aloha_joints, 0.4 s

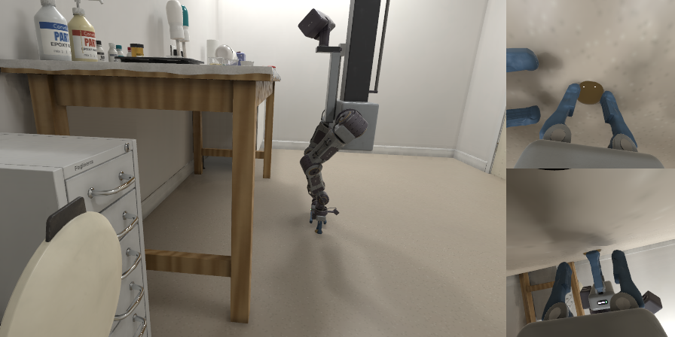R joints 28 14 19 51 -54 -6 60, 98 -64 27, 1 84 -55, -100 2 0, 60. L joints 41 -14 38 66 40 30 -2, 99 10 15, 0 0 -100, 2 100 0, 31. Torso joints 12. Base. Camera 342 1509 765, 8 -96 -28, -100 -9 3
[0.718, -0.253, 0.662, 1.150, 0.695, 0.522, -0.032, 0.43, 0.485, 0.244, 0.323, 0.898, -0.943, -0.113, 1.050, 0.83, 0.012, 0.000, 0.000, 0.000]

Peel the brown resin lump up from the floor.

[0.711, -0.253, 0.654, 1.132, 0.680, 0.514, -0.043, 0.36, 0.488, 0.245, 0.321, 0.904, -0.944, -0.111, 1.048, 0.83, 0.011, 0.000, 0.000, 0.000]
